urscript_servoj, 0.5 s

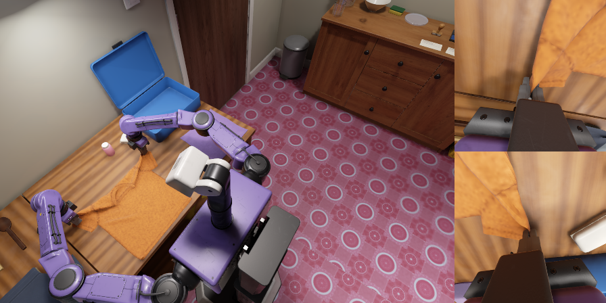R joints 97 18 74 54 -45 -100 -25, 644 -142 31, 0 0 -100, 100 2 0, 3. L joints 96 35 77 61 -49 -102 -32, 637 278 29, 0 0 -100, -100 -2 0, 6. Torso joints 607. Base. Camera -128 196 1085, 33 -45 -83, -83 -56 -3
servoj([1.7005, 0.3080, 1.2938, 0.9412, -0.7907, -1.7501, -0.4444]) # right
rq_move(248) # right
servoj([1.6828, 0.6154, 1.3477, 1.0644, -0.8574, -1.7880, -0.5650]) # left
rq_move(237) # left
set_torso([0.607])
set_base([0.000, 0.000, 0.0000])

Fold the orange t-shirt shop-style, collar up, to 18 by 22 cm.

servoj([1.6848, 0.2793, 1.2954, 0.8851, -0.7919, -1.7496, -0.4695]) # right
rq_move(241) # right
servoj([1.6706, 0.5879, 1.3485, 1.0176, -0.8581, -1.7828, -0.5856]) # left
rq_move(247) # left
